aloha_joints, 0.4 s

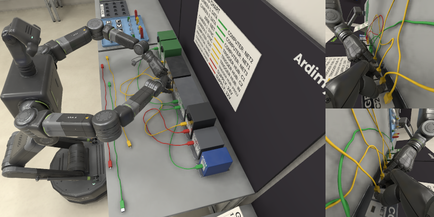R joints 107 25 -108 75 107 -24 -64, 680 -27 931, 69 3 -72, -4 100 0, 2, tips 17 36 124, 16 60 125, 7 45 62, -11 43 56, -22 42 51. L joints 104 32 -103 76 111 -29 -72, 683 84 932, 69 -2 -73, 4 100 0, 2, tips 18 -36 124, 17 -60 125, 7 -45 62, -10 -43 56, -22 -42 51. Torso joints 214. Base. Camera 443 -815 1777, 15 61 -78, 97 -23 0
[1.817, 0.561, -1.803, 1.325, 1.929, -0.502, -1.264, 0.02, 0.018, -0.036, 0.124, 0.017, -0.060, 0.125, 0.007, -0.045, 0.062, -0.010, -0.043, 0.056, -0.022, -0.042, 0.051, 1.864, 0.432, -1.889, 1.308, 1.871, -0.426, -1.110, 0.02, 0.017, 0.036, 0.124, 0.016, 0.060, 0.125, 0.007, 0.045, 0.062, -0.011, 0.043, 0.056, -0.022, 0.042, 0.051, 0.214, 0.000, 0.000, 0.000]

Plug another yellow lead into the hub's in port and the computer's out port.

[1.757, 0.545, -1.714, 1.238, 2.002, -0.568, -1.430, 0.00, 0.019, -0.066, 0.109, 0.022, -0.029, 0.109, 0.007, -0.045, 0.062, -0.010, -0.042, 0.057, -0.022, -0.042, 0.051, 1.796, 0.431, -1.788, 1.229, 1.947, -0.493, -1.293, 0.00, 0.019, 0.069, 0.108, 0.023, 0.029, 0.109, 0.007, 0.045, 0.062, -0.011, 0.043, 0.056, -0.022, 0.042, 0.052, 0.214, 0.000, 0.000, 0.000]
